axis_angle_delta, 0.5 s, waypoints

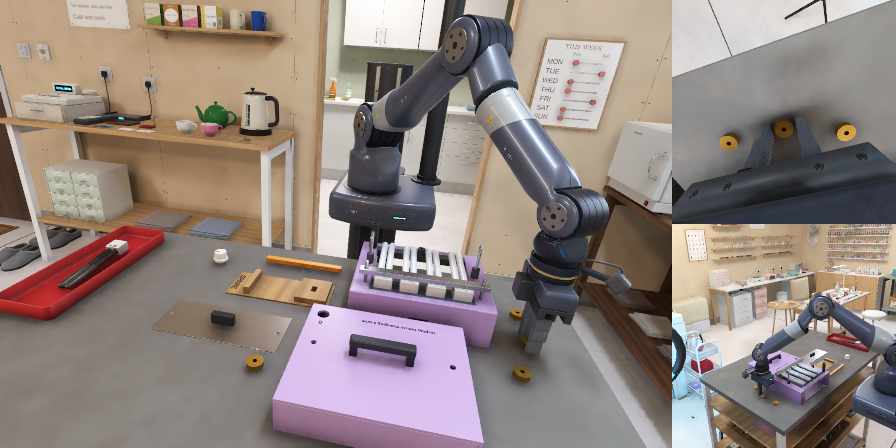R 530 326 889, 0 -1 -100, 100 1 0, 34. Base. Camera 1094 84 1290, -91 -16 -39, -20 98 6

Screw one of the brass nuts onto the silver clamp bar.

position: 0.0 0.0 -0.5; rotation: 0.83 0.56 -0.01 0.1; gripper: 1.9
